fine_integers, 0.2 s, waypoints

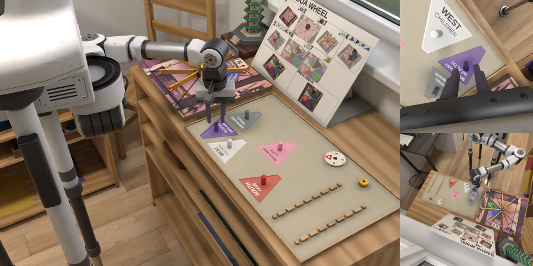R 572 174 61, -1 0 -100, -95 30 1, 29. Base. Camera 243 -871 939, 19 74 -65, 96 -29 -4
57164,17354,6106,18548,-25289,-38,2854,0,0,0

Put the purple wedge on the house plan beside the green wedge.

57291,17419,4499,18725,-25185,-62,2854,-55,15,0
